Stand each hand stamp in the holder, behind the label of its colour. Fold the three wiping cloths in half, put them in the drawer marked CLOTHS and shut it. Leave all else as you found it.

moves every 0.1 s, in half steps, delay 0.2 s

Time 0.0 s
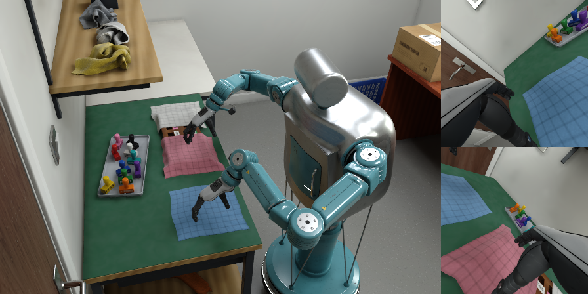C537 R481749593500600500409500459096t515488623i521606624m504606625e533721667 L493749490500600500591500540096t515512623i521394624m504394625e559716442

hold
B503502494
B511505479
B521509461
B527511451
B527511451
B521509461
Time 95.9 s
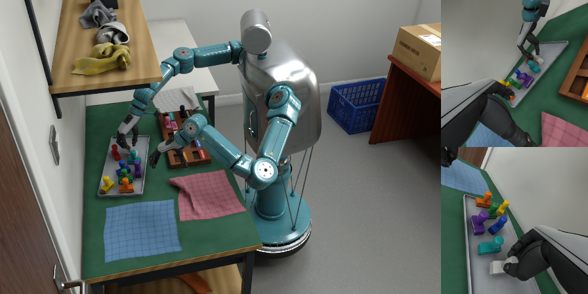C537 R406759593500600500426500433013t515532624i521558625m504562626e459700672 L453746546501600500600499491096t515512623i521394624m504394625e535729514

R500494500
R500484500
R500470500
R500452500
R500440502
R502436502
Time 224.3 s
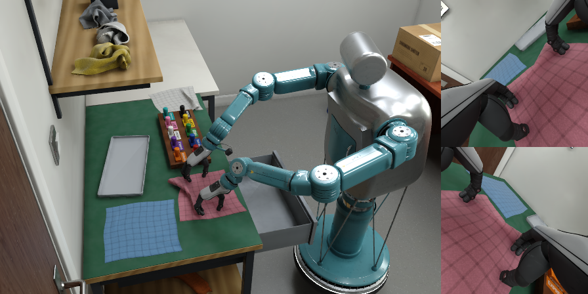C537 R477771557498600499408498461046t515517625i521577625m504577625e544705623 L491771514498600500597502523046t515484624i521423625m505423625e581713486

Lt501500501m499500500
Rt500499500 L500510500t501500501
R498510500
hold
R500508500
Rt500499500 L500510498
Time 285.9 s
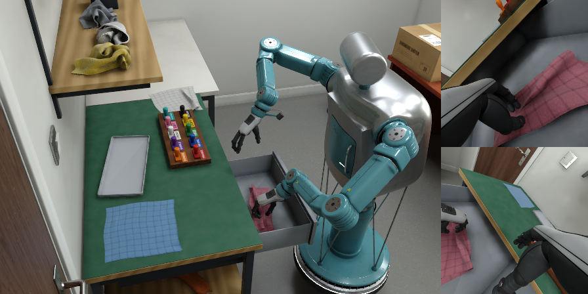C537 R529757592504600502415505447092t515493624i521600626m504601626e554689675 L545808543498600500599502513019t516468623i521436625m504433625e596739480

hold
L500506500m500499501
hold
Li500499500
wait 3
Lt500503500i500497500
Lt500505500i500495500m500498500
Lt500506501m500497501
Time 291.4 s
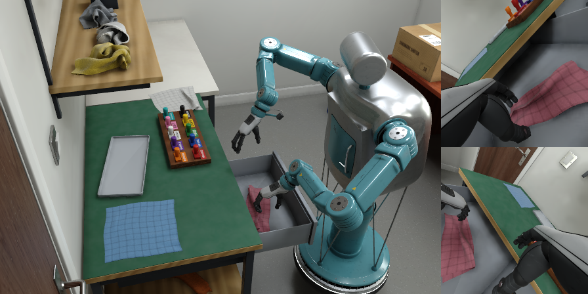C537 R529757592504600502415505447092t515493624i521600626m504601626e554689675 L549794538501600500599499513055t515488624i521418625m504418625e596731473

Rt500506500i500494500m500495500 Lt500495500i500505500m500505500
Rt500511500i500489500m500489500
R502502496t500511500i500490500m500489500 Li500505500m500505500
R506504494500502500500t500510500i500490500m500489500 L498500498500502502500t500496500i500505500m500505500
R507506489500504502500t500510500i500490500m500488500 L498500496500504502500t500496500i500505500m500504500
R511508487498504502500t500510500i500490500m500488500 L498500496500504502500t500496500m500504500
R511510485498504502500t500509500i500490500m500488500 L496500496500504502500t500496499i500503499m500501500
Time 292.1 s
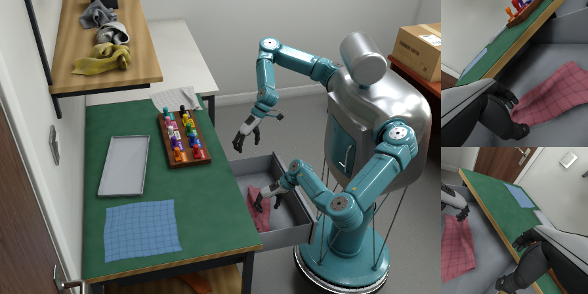C537 R530758591504600502415505447068t515505625i521588626m504589626e553689674 L548794538501600500599499513044t515483625i521424625m504424625e597731473

R511510485500504502500t500509500i500495500m500494500 L496502494500506502500t501487497i500509498m500504499
R511508485500504500500t500502500i500495500m500496500 L495502492500506502500t500498500i500502500m500501500
R511508485498506500500t500503500 L496500494500504502500t500493499i500504500m500503500
R511510485498506502500t500502499i500496499m500498499 L496500496500504502500t499506501i500495501m500499501
R513510485500504502500t500509499i500493499m500497499 L498502496500506502500
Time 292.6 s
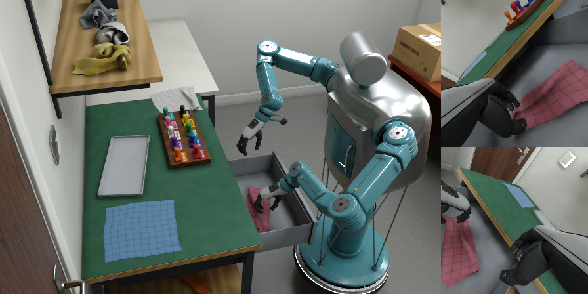C537 R532760587503600502413503451042t515518625i521576626m504574626e551690670 L547794537499600500600501508027t516473623i521433624m504429624e598731471

R513510485500504502500t500501500i500500499m501500500 L498502494500506502500
R511510485500504502500i500502500m500501500 L498500494500504502500m500499500
R511510485498504500500 L496500494500504502500
R511508485498504502500t500499500 L496502496500504502500
R511510485500506502500 L496502496500504502500
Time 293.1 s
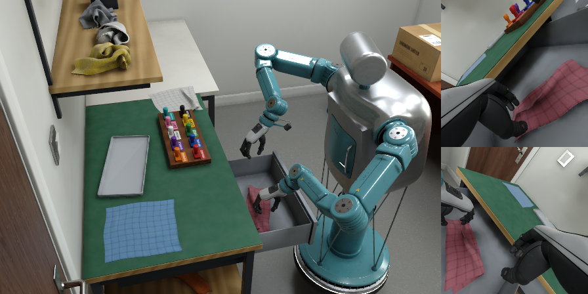C537 R535763583501600501411502455036t515521624i521572625m504573625e548693664 L546794536497600500600503504035t515478624i521428625m504428625e599730470

R511512485 L496502494500506502500
R509516483500504500500 L496500494500506502500
R507522483500506500500 L494500494500506502500
R503534484500506500500 L494502494500508502500
R499542482500504502500 L492504495500508504500
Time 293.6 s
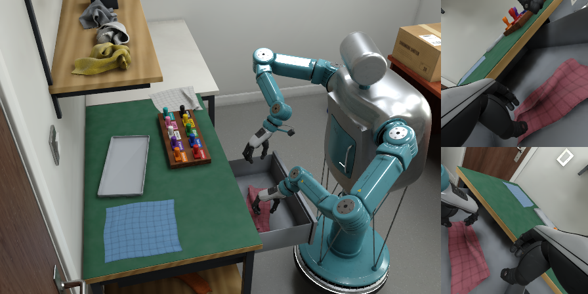C537 R538765579500600500409500458038t515521625i521573625m504573625e546695658 L545794535495600500600505499036t515479624i521428625m504428625e600729468

R499548480498504502500 L492504495500510504500
R497550480498504500500 L492504495500510502500
R497550480500506500500e496530466 L490504495500510502500
R497550480500506500500e496528466 L490504495500510504500
R497552480500504500500 L489504493500510504500e502490494
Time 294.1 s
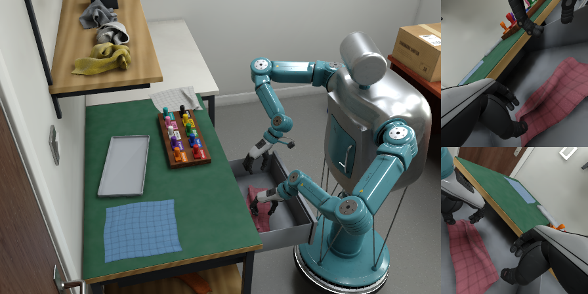C537 R538777574500600500407500463038t515521625i521573625m504573625e544703651 L543795533493600501599507491036t515479624i521428625m504428625e601728466

R495554480500504500500 L489506493500508504500
R491552481500504500500 L488510495500506502500
R491552481 L490518495502506500500
R489548487 L490520495
R491540493 L494522496500502502500
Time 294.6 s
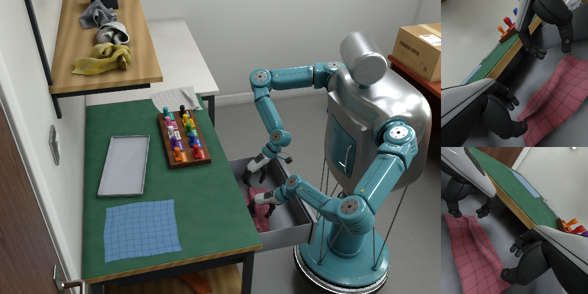C537 R537790569500600500406500467038t515521625i521573625m504573625e544712642 L540797531490599502598510483036t515479624i521428625m504428625e602727465

R494530496 L496522498
R496524498 L498520500
R498520498 L498518500
R500518500500502500500 L498516500
R500516500 L500516500
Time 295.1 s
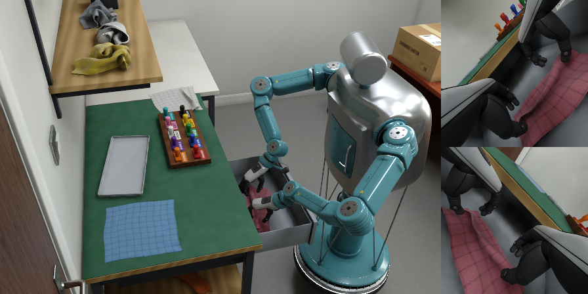C537 R535800567500600500406500467038t515521625i521573625m504573625e545718639 L538802531489599502598511481036t515479624i521428625m504428625e602730466

R500516500 L500516500
R500514500 L500514500
R500510500 L498510500
hold
R500502500 L500502500
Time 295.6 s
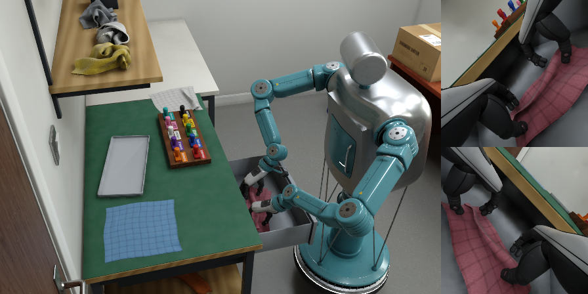C537 R535805567500600500405500468038t515521625i521573625m504573625e546721638 L538807531489599502598511481036t515479624i521428625m504428625e603732468

hold
Lt501500501
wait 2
Rt500503500i500498500m500498500 Lt500497500i500502500m500503500
Rt500506500i500496500m500495500 Lt500494500i500504500m500505500
Li500504500m500505500
Rt500505500i500496500m500495500 Lt500495500i500504500m500505500
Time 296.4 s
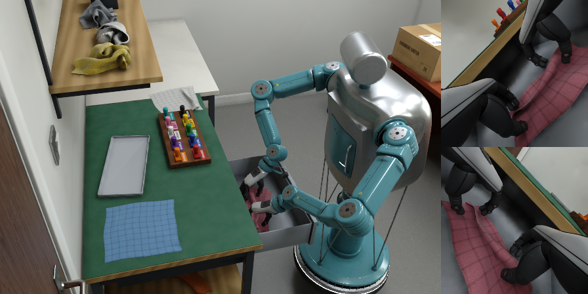C537 R535805567500600500405500468035t515522625i521572625m504572625e546721638 L538807531489599502598511481033t515477625i521429625m504429625e603732468

Rt500504500i500496500m500495500 Lt500495500i500504500m500505500
Rt500504500i500496500m500495500 Lt500495500i500504500m500505500
Rt500504500i500496500m500495500 Lt500495500i500504500m500505500
Rt500504500i500496500m500495500 Lt500495500i500504500m500505500
Rt500504500i500496500m500495500 Lt500495500i500504500m500505500
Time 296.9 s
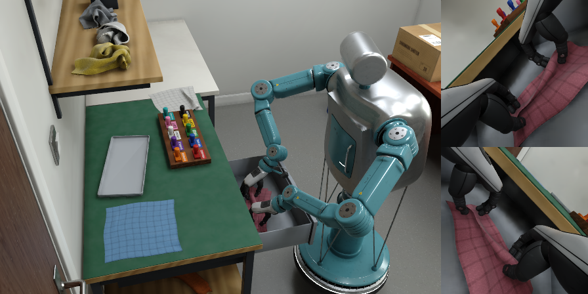C537 R535805567500600500405500468021t515529625i521566625m504564625e546721638 L538807531489599502598511481018t515469625i521436625m504437625e603733468

Rt500505500i500496500m500495500 Lt500495500i500504500m500505500
Rt500505500i500496500m500495500 Lt500495500i500505500m500505500
Rt499505500i500496500m500495500 Lt500495500i500505500m500506500
Rt499505500i500496500m500495500 Lt500494500i500505500m500506500
Rt500505500i500495500m500495500 Lt500493500i500505500m500506500
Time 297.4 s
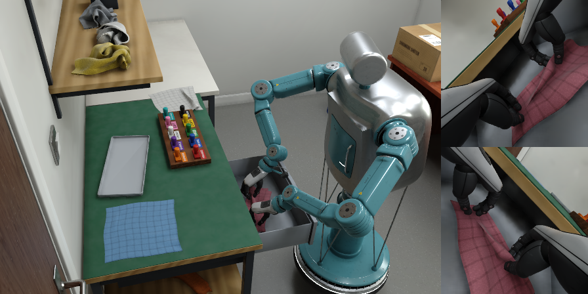C537 R535805567500600500405500468007t516536625i521560625m504557625e546721638 L538807531489599502598511481004t515462625i521442625m504445626e603733468

Rt500505500i500495500m500495500 Li500505500m500506500
Rt500506500i500495500m500495500 Lt500495499i500506499
Rt500507499i500494499m500494499 Li500507499
Rt500503499i500493499 Lt500494499i500504499
Ri500492498 Lt501488497i499505498m501504498
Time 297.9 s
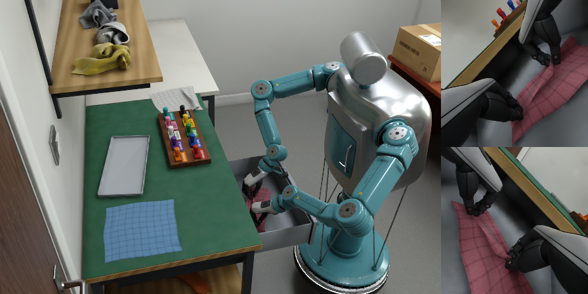C537 R535805567500600500405500468000t515539626i521555626m504551627e546721638 L538807531489599502598511481000t515457626i521447626m504452627e603733468

Rt501510497i499495498 Lt502482494i499509496m501506496
Rt501517495i499493497m501494497 Lt502479492i498512495m501507496
Rt502523492i498489495m501493496
Rm501492496 Li498512495
hold
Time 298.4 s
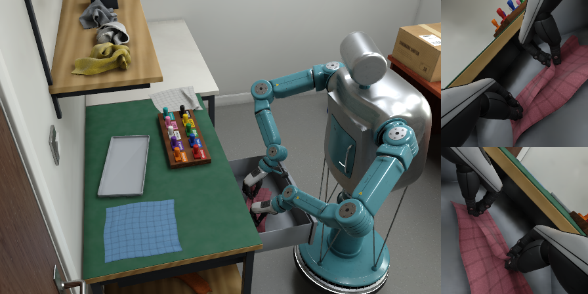C537 R535805567500600500405500468000t515538626i521553626m503550627e546721638 L538807531489599502598511481000t515455625i521447626m504453626e603733468

Rt501522492
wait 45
R500496500 L502496500
R502494500 L504492502
R504490500 L506488502
R504486502 L508484501e496486494
R504484502 L508482501e495486492
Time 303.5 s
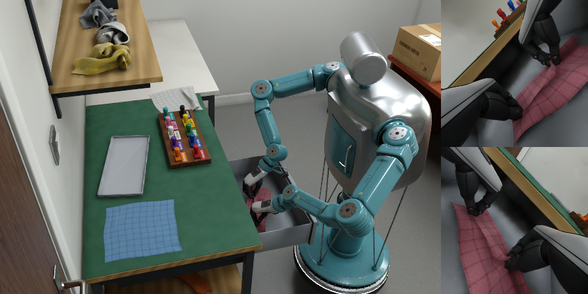C537 R535805567500600500405500468000t515539626i520553626m503548626e546721638 L538806531489599502598511481000t515455625i521447626m504453626e603732467

R504484502 L508482501e500490494
R504484502 L510482503
R504482502 L510478503t500502499i500502499m500497499
R504482502 L510480501
R504482500 L508482501t500502499i501501500
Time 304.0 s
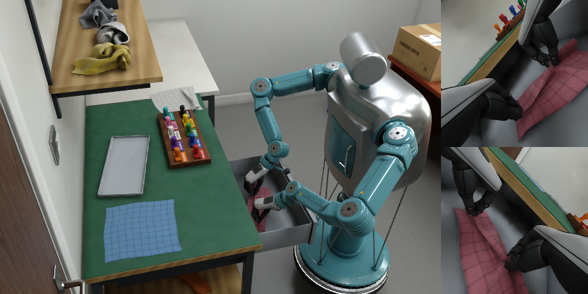C537 R536801567500600500405500468000t515539626i520553626m503548626e545719639 L541802531489599502598511481000t515455625i521447626m504453626e603730466

R506484500 L508482501t500497498i500503499
R506484502 L510480503t500496499i500504499m500501500
R504484502 L508482503
R504486502 L508484503
R504488500 L506486502
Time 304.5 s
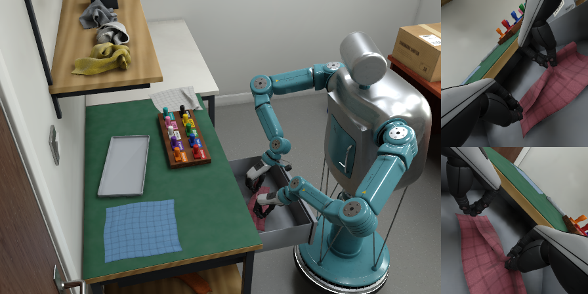C537 R537796567500600500405500468000t515539626i520553626m503548626e545716640 L543797532489599502598511481000t515457624i521448626m504450625e604728464

R502492500 L504490500i500502499
R500496500 L502494500t500497499
hold
hold
Li499503499
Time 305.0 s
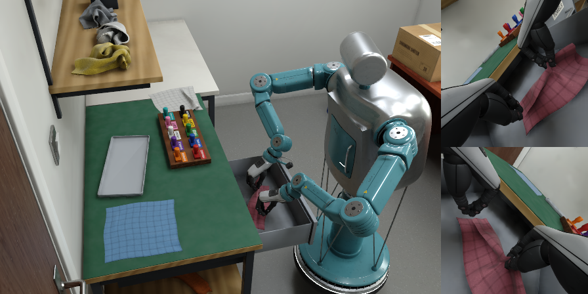C537 R538794568500600500405500468000t515539626i520553626m503548626e544715640 L545794532489599502598511481000t515457625i522448626m504450625e604726463

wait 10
Li500502499
hold
Lt500497498
Li500503499
Lt500496498
Lt500498499i500501500m500499500
R500498500 Lt500508501i500492501m500490501
L500500500500500498500t500519501i501481501m500483501
R500496502 L500498500t500523500i500480500m500481500
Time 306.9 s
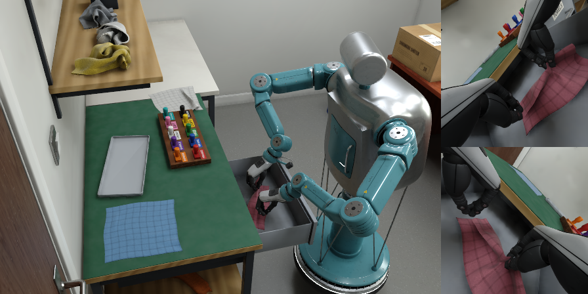C537 R538794567500600500405500468000t515539626i520553626m503548626e544715640 L545793532489599502598511481000t515458624i522447626m504450625e604726463

R502494504 L500496502500498498500t500517500i499484500m500484500
R502490504 L502496502500496496500i499492499
R502488506 L500496504t501503500i499498499m500495500
R500488506 L500494504498498496500
R500488506 L500494502498496496500
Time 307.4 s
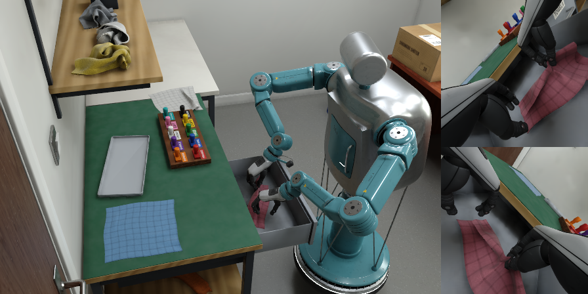C537 R538792568500600500405500468000t515539626i520553626m503548626e544714641 L545793533492600502598509483040t515481624i521425626m504427626e604726463

R502486504 L500494504500496496500
R504486504 L500494502500496496500
R502488506 L502494502500498496500
R500488506 L502494502500498496500
R500488506 L500494504500496494500
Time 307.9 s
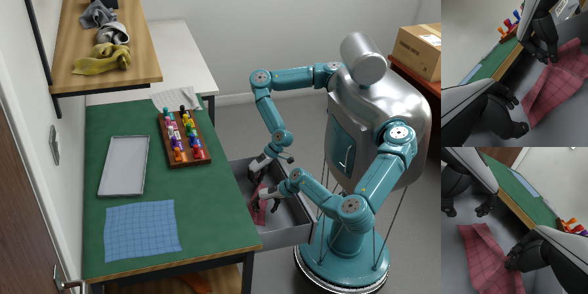C537 R539788570500600500405500468000t515539626i520553626m503548626e544712643 L545791533495600501599505486040t515481624i521426625m504426626e602725465

R502488506 L500494504498496494500
R502488506 L500496502498496496500
R502488504 L500496502500498498500
R502492504 L500496502500498498500
R500494502 L500496502500498498500
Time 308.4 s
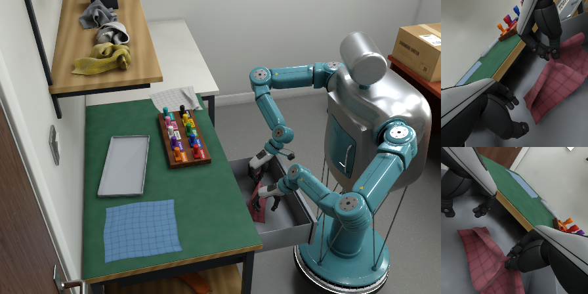C537 R539785571500600500405500468000t515539626i520553626m503548626e544710645 L546790534499600500599501489040t515481624i521426625m504426626e600724466

hold
hold
hold
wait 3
Le496494500
L496502504500502502500
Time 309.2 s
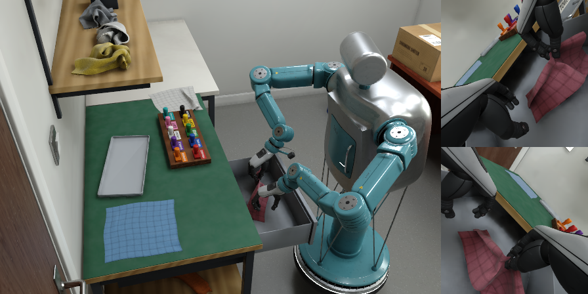C537 R539784571500600500405500468000t515539626i520553626m503548626e544709645 L546789534500600500599500490040t515481624i521426625m504426626e599724466

L491506513500504506500
L487510519501504510500
L484512523503506512500
L482514525503508514500
L482514525503508516500
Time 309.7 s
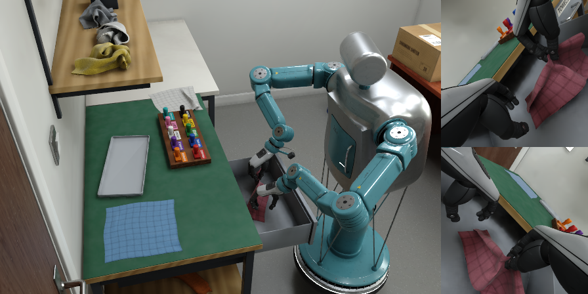C537 R539784571500600500405500468000t515539626i520553626m503548626e544709645 L543791537495600501599505487040t515481624i521426625m504426626e598725467

L484514525503506514500
L487516519501504510500
L491516511500504506500
L494518506500502504500
L496518502
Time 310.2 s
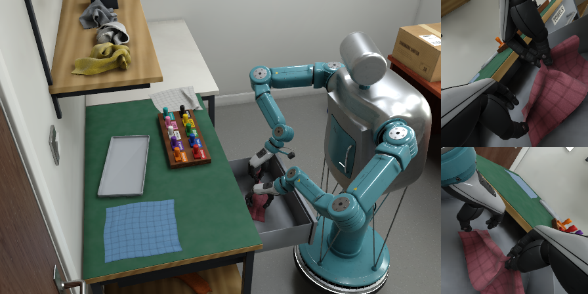C537 R539784571500600500405500468000t515539626i520553626m503548626e544709645 L539795543484599503597516482040t515481624i521426625m504426626e597730471

L496518500e498504506
L498518500e496502506
L496516502
L498518502
L498518502
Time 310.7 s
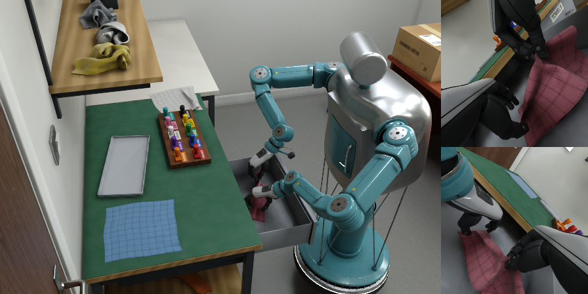C537 R539784571500600500405500468000t515539626i520553626m503548626e544709645 L537799544483599503597517481040t515481624i521426625m504426626e597733473

L498518500
L496516500
L496514500
L498510502
hold
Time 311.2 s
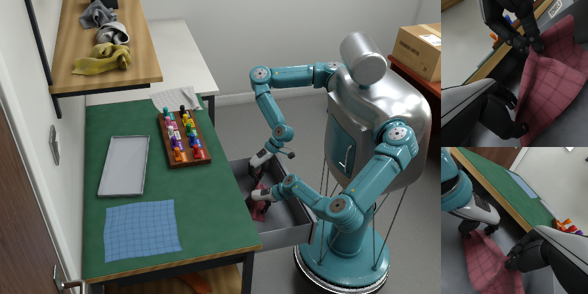C537 R539784571500600500405500468000t515539626i520553626m503548626e544709645 L537804544483599503597517481040t515481624i521426625m504426626e597735475

L500502500
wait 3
Lt500494500i500505500m500506500
hold
Lm500506500
Lt500496500i500504500m500506500
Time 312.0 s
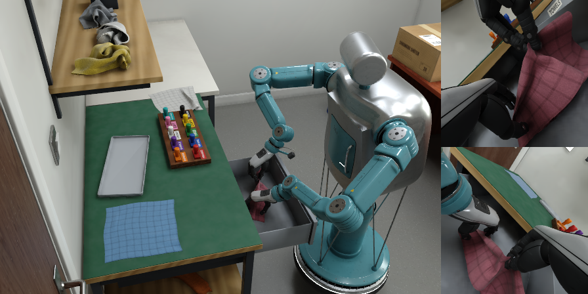C537 R539784571500600500405500468000t515539626i520553626m503548626e544709645 L537805544483598503597517481038t515480624i521427625m504427626e598736475

Lt500496500i500504500m500506500
Li500504500m500506500
Lt499496500i500505500m500506500
Lt499496500i500505500m500506500
Lt500496500i500505500m500506500
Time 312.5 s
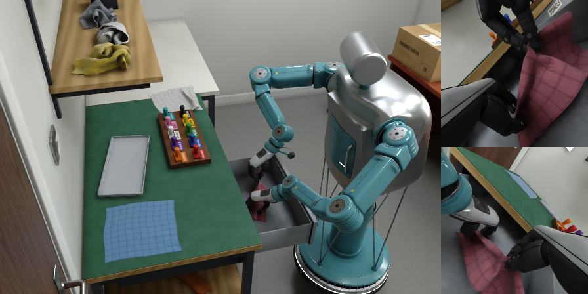C537 R539784571500600500405500468000t515539626i520553626m503548626e544709645 L537805544483598503597517481022t516473624i521434625m504437626e598736475

Lt500496500i500505500m500506500
Lt500496500i500505500m500506499
Lt500496500i500505500m500506499
Lt500495500i500505500m500506500
Lt500495500i500505500
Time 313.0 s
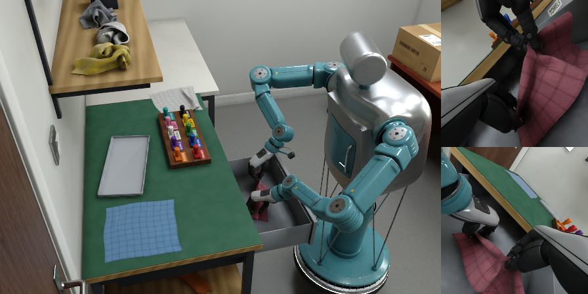C537 R539784571500600500405500468000t515539626i520553626m503548626e544709645 L537805544483598503597517481008t515467624i521442625m504446626e598736475

Lt500495500i500506500m500504500
Lt500494499i500506499
Lt500493499i500507498
Lt501493498i500505498m500504498
Lt501487496i499508497m501506497
